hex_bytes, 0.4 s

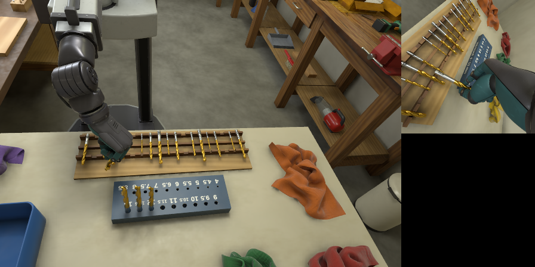R -156 570 371, -25 93 -25, 97 24 -8, 0, tips 21 37 123, 22 58 122, 6 29 74, -9 26 81, -17 28 71. Base. Camera 1468, 11 75 65, 99 -15 0

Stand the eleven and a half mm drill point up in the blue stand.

634AC87058F94D69A0FFF800800800800800800800800800800800800800800800800800800
